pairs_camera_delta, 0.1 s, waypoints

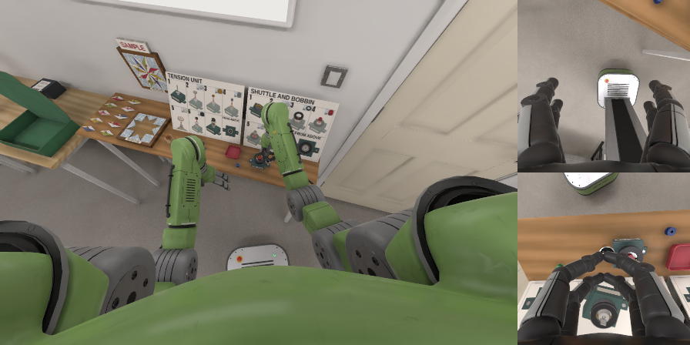R 55 -78 809, 0 47 88, -96 -26 14, 0, tips 18 -7 146, 18 7 146, -18 5 146, -18 -6 146. L -203 56 719, 0 47 88, 99 -9 5, 126, tips 18 74 147, 18 -74 147, -18 -74 147, -18 74 147. Camera 1644, 0 -47 -88

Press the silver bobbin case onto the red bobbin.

R: position x=-9 y=-6 z=+3 rotation rx=-0.1 ry=-5.0 rz=-8.8 thumb thumb_x=+0 thumb_y=+11 thumb_z=-5 index index_x=+0 index_y=-15 index_z=-8 middle middle_x=+0 middle_y=-15 middle_z=-8 ring ring_x=+0 ring_y=+15 ring_z=-8 | L: position x=+0 y=+0 z=+0
